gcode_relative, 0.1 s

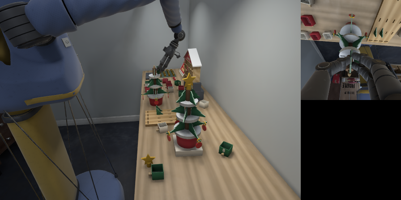R 688 200 284, -55 8 -83, -18 -98 2, 0, tips 0 -11 176, 15 11 178, -15 9 178. Base. Camera 356 -969 611, 18 88 -43, 97 -23 -6

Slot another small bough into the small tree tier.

G91 G1 X0.7 Y0.1 Z-2.5 A0.0 B0.0 C0.0 S0.1
